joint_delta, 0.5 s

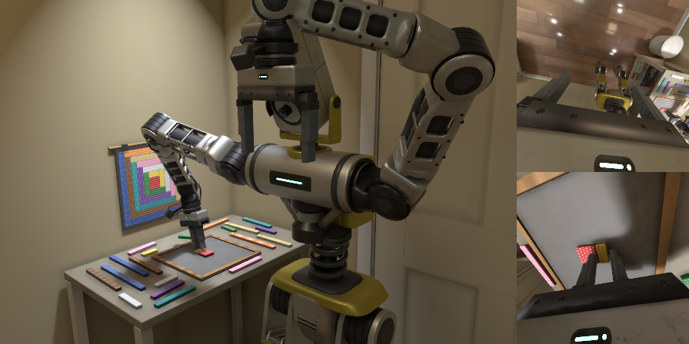R joints 145 68 90 96 -127 -45 -143, -56 -555 34, 0 23 -97, 1 -97 -23, 25. L joints 159 31 -124 86 -36 105 -137, 359 183 510, 0 0 -100, 0 -100 0, 110. Torso joints 471. Base. Camera 851 624 628, -70 -68 -22, -69 72 -3

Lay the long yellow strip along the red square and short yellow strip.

R481452565437464509611505 L500500500501500499500500 B500500500
